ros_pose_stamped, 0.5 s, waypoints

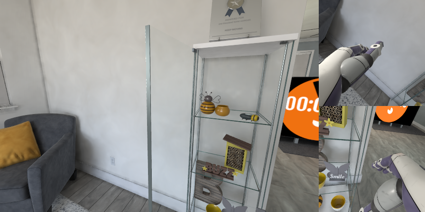R 384 -585 850, 47 -8 -88, 24 -94 22, 96, tips 15 -12 123, 21 104 125, 4 107 125, -13 107 122, -28 104 102. L 566 369 1083, 16 -91 -39, -99 -16 -5, 17, tips 69 -88 86, 30 -116 117, 6 -124 124, -19 -116 119, -43 -99 102. Base. Head -20 12. Camera 138 -30 1445, 92 -33 -20, -33 -94 0
right_pose: {position: {x: 0.3836, y: -0.5850, z: 0.8496}, orientation: {x: 0.958, y: 0.147, z: 0.232, w: 0.080}}
right_gripper: {position: 0.0960}
right_thumb: {thumb_x: 0.0146, thumb_y: -0.0123, thumb_z: 0.1229}
right_index: {index_x: 0.0209, index_y: 0.1039, index_z: 0.1248}
right_middle: {middle_x: 0.0037, middle_y: 0.1066, middle_z: 0.1253}
right_ring: {ring_x: -0.0126, ring_y: 0.1068, ring_z: 0.1218}
right_little: {little_x: -0.0284, little_y: 0.1042, little_z: 0.1024}
left_pose: {position: {x: 0.5656, y: 0.3689, z: 1.0827}, orientation: {x: 0.625, y: -0.552, z: 0.434, w: 0.342}}
left_gripper: {position: 0.0170}
left_thumb: {thumb_x: 0.0687, thumb_y: -0.0878, thumb_z: 0.0861}
left_index: {index_x: 0.0300, index_y: -0.1157, index_z: 0.1170}
left_middle: {middle_x: 0.0055, middle_y: -0.1237, middle_z: 0.1240}
left_ring: {ring_x: -0.0193, ring_y: -0.1159, ring_z: 0.1190}
left_little: {little_x: -0.0428, little_y: -0.0988, little_z: 0.1022}
base: {forward: 0.0000, left: 0.0000, turn_left: 0.000}
head: {pan: -0.341, tilt: 0.201}

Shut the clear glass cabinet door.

right_pose: {position: {x: 0.3837, y: -0.5855, z: 0.8492}, orientation: {x: 0.958, y: 0.143, z: 0.233, w: 0.081}}
right_thumb: {thumb_x: 0.0147, thumb_y: -0.0123, thumb_z: 0.1231}
right_index: {index_x: 0.0209, index_y: 0.1059, index_z: 0.1246}
right_middle: {middle_x: 0.0037, middle_y: 0.1068, middle_z: 0.1252}
right_ring: {ring_x: -0.0125, ring_y: 0.1061, ring_z: 0.1219}
right_little: {little_x: -0.0284, little_y: 0.1045, little_z: 0.1024}
left_pose: {position: {x: 0.5656, y: 0.3684, z: 1.0829}, orientation: {x: 0.625, y: -0.552, z: 0.433, w: 0.341}}
left_gripper: {position: 0.0165}
left_thumb: {thumb_x: 0.0690, thumb_y: -0.0878, thumb_z: 0.0870}
left_index: {index_x: 0.0303, index_y: -0.1152, index_z: 0.1172}
left_middle: {middle_x: 0.0056, middle_y: -0.1235, middle_z: 0.1237}
left_ring: {ring_x: -0.0192, ring_y: -0.1161, ring_z: 0.1189}
left_little: {little_x: -0.0428, little_y: -0.0993, little_z: 0.1027}
base: {forward: 0.0000, left: 0.0000, turn_left: -0.229}
head: {pan: -0.342, tilt: 0.203}
